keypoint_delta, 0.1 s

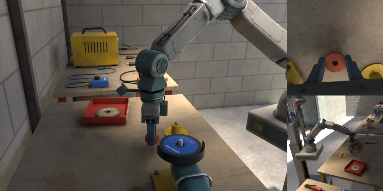R 22 381 640, 0 100 0, 11 0 99, 40. Camera 424, 0 36 93, 100 1 0

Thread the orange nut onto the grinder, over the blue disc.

R500486500504500509496500490
